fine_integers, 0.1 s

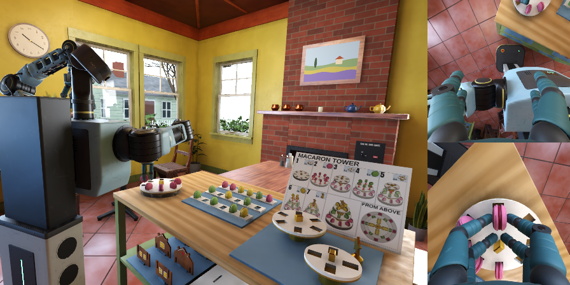R 473 56 79, 0 0 -100, 85 53 0, 18, tips 19 -16 131, 19 18 131, -19 10 128, -19 -9 128. L 179 183 452, 0 0 -100, 0 -100 0, 112, tips 19 66 131, 19 -66 131, -19 -66 131, -19 66 131. Base. Camera -514 -678 451, 93 34 -14, 35 -94 3
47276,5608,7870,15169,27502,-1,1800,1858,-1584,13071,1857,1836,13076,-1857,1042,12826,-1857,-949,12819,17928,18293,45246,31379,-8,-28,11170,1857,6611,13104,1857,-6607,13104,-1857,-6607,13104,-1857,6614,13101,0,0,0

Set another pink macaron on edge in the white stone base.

47236,5428,7798,15166,27504,18,334,1858,-1134,12865,1857,958,12800,-1857,1014,12814,-1857,-942,12824,17930,18289,45247,31389,-8,-32,11170,1857,6611,13104,1857,-6607,13104,-1857,-6607,13105,-1857,6615,13101,-5,3,-1
